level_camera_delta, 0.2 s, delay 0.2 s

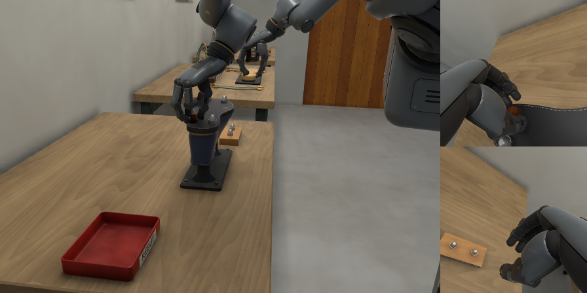R 109 199 1269, 0 100 0, -93 0 35, 29, tips 17 24 124, 26 69 125, 6 69 125, -13 40 67. L -58 239 875, 0 100 0, 86 0 50, 25, tips 17 -26 124, 25 -68 125, 6 -67 125, -13 -40 66. Base. Camera 416, 1 34 94, 100 -2 0

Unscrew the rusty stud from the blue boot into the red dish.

R500499499500500500499t500500500i500500500m500500500r500499501 L503497499501588500501t500500500i500500500m500500500r500500500 B500500500
